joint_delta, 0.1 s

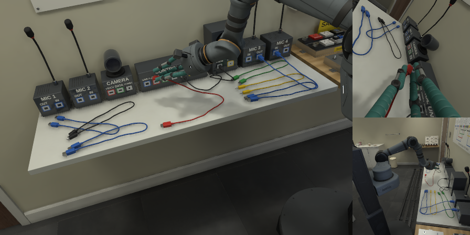R joints -63 88 63 100 -16 -57 115, 734 -12 891, 89 2 -45, 45 1 89, 23. Torso joints 763. Base. Camera 268 745 1389, 38 -68 -63, -91 -40 -11

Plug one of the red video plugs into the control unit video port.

R447490512474684536429488 B500500500
